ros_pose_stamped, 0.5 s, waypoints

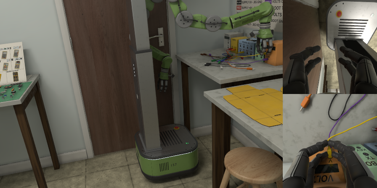R 590 -335 924, 2 0 -100, 7 100 0, 0, tips 19 -10 145, 18 0 144, -18 10 145, -18 -11 146. L 53 192 600, -24 0 -97, 0 -100 0, 50, tips 18 33 146, 18 -33 146, -18 -33 146, -18 33 146. Base. Camera -405 -1715 1305, 14 93 -35, 98 -19 -10
right_pose: {position: {x: 0.5899, y: -0.3349, z: 0.9243}, orientation: {x: 0.033, y: 0.999, z: 0.002, w: 0.008}}
right_gripper: {position: 0.0000}
right_thumb: {thumb_x: 0.0190, thumb_y: -0.0096, thumb_z: 0.1445}
right_index: {index_x: 0.0184, index_y: -0.0002, index_z: 0.1443}
right_middle: {middle_x: -0.0184, middle_y: 0.0104, middle_z: 0.1453}
right_ring: {ring_x: -0.0184, ring_y: -0.0108, ring_z: 0.1458}
left_pose: {position: {x: 0.0534, y: 0.1917, z: 0.6002}, orientation: {x: -0.992, y: -0.001, z: 0.123, w: 0.000}}
left_gripper: {position: 0.0500}
left_thumb: {thumb_x: 0.0184, thumb_y: 0.0331, thumb_z: 0.1464}
left_index: {index_x: 0.0184, index_y: -0.0329, index_z: 0.1464}
left_middle: {middle_x: -0.0184, middle_y: -0.0329, middle_z: 0.1464}
left_ring: {ring_x: -0.0184, ring_y: 0.0329, ring_z: 0.1464}
base: {forward: 0.0000, left: 0.0000, turn_left: 0.000}

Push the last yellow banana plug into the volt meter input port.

right_pose: {position: {x: 0.5918, y: -0.3357, z: 0.9262}, orientation: {x: 0.030, y: 0.999, z: 0.000, w: 0.013}}
right_thumb: {thumb_x: 0.0180, thumb_y: 0.0145, thumb_z: 0.1309}
right_index: {index_x: 0.0184, index_y: -0.0339, index_z: 0.1179}
right_middle: {middle_x: -0.0184, middle_y: -0.0282, middle_z: 0.1190}
right_ring: {ring_x: -0.0184, ring_y: 0.0293, ring_z: 0.1183}
left_pose: {position: {x: 0.0558, y: 0.1915, z: 0.6000}, orientation: {x: -0.992, y: -0.001, z: 0.124, w: 0.000}}
left_gripper: {position: 0.0504}
left_thumb: {thumb_x: 0.0184, thumb_y: 0.0329, thumb_z: 0.1463}
left_index: {index_x: 0.0184, index_y: -0.0326, index_z: 0.1470}
left_middle: {middle_x: -0.0184, middle_y: -0.0326, middle_z: 0.1470}
left_ring: {ring_x: -0.0184, ring_y: 0.0326, ring_z: 0.1470}
base: {forward: 0.0007, left: 0.0000, turn_left: 0.001}
